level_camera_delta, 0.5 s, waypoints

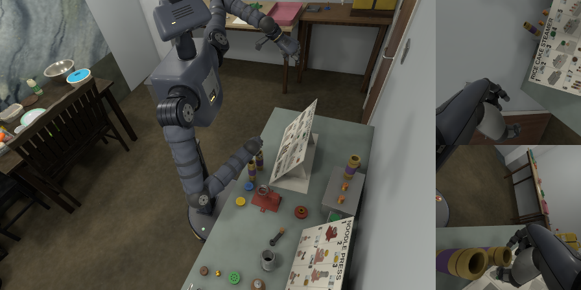R 53 1022 828, 40 91 12, -27 0 96, 26, tips 15 18 124, 15 75 125, 7 44 74, -10 40 66, -21 40 59. L 266 722 1154, 32 91 27, -65 0 76, 32, tips 15 -15 124, 15 -79 126, 6 -43 74, -10 -41 66, -22 -39 59. Base. Camera 1963, -12 74 66, 99 15 0

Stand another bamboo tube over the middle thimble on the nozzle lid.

R500510500500500500482t500507499i500491499m500500499r500500499l500500500 L500500500500500500499t500500500i500500500m500500500r500500500l500500500
